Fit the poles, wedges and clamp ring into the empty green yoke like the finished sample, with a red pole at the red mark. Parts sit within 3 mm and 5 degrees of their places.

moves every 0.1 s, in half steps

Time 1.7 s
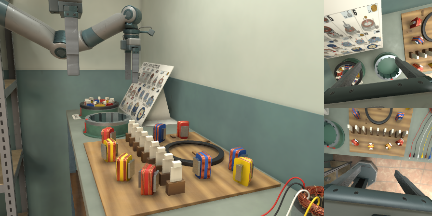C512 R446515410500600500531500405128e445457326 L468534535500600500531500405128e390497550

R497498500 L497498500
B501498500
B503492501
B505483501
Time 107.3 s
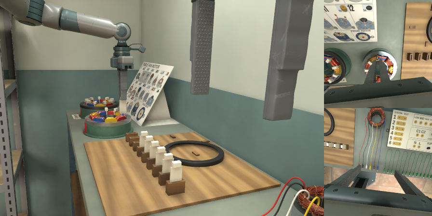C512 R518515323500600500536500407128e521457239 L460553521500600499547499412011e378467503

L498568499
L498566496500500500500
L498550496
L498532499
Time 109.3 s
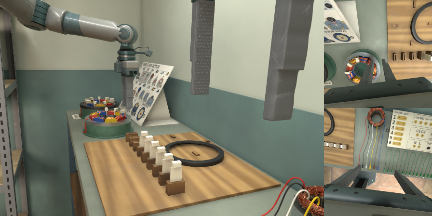C512 R518515323500600500536500407128e521457239 L469555496501600500544499410030e384471503

L547502357500506500500
L547504354500508500500
L547506354499508502500
L547506354499508502500
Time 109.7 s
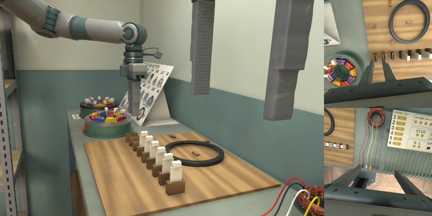C512 R518515323500600500536500407128e521457239 L477556471500600500540500408030e396477500

L547504357500506500500
L545504360500506500500e597540464
L539502381
L529502406500504500500
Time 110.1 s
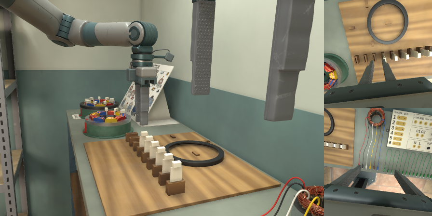C512 R518515323500600500536500407128e521457239 L485557449500600500537500407030e412485494

L516500444
L506500472
hold
hold
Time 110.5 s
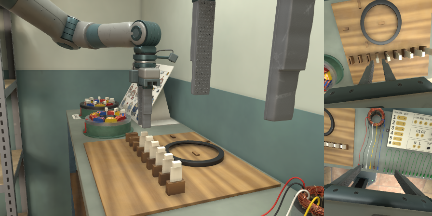C512 R518515323500600500536500407128e521457239 L487557444500600500536500407030e417487492

hold
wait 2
L497500500
L496500502
hold
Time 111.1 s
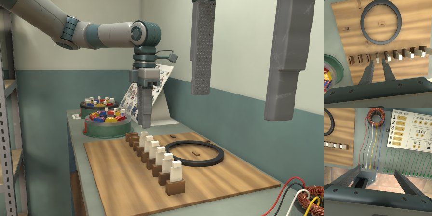C512 R518515323500600500536500407128e521457238 L487557444500600500536500407030e417487492

hold
hold
L498514499500502500500
L498528499500504500500
L498536499
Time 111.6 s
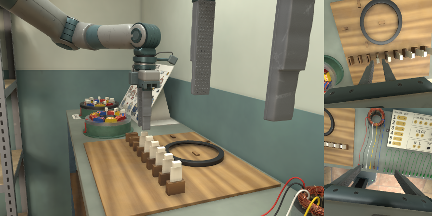C512 R518515323500600500536500407128e521457238 L487559444500600500535500406030e416488491

L498532499
L497520500
L497512500498500499470
hold
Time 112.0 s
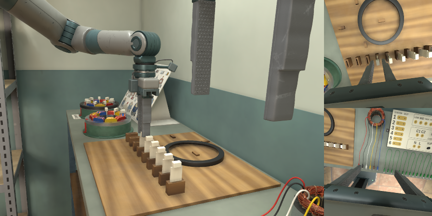C512 R518515323500600500536500407128e521457239 L487564444500600500534500406027e416490491

hold
hold
L500496497
L500480497
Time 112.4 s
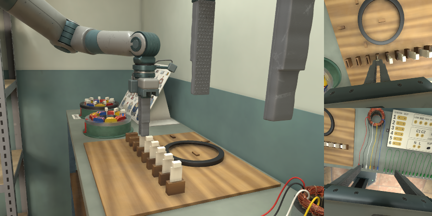C512 R518515323500600500536500407128e521457239 L487564444500600500534500406011e416490491

L500458497
L498434499500500500500
L495424504
L484426533500508500500
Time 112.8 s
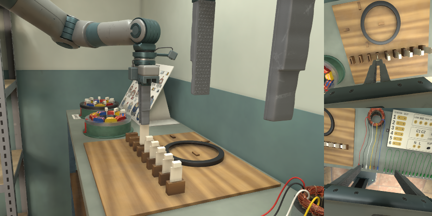C512 R518515323500600500536500407128e521457239 L487554444500600500534500406011e416486492

L472436569500514500500
L458454607500524500500
L448470629500530500500
L444484641500536500500e403444536
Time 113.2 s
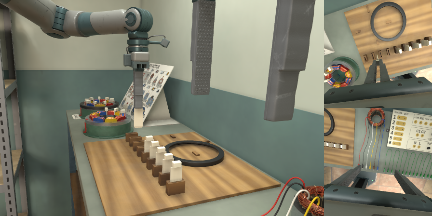C512 R518515323500600500536500407128e521457238 L480546463500600499520499402011e405478498

L443494646500538500500
L443498646503538500500
L446498645503540500500
L444500644503538500500
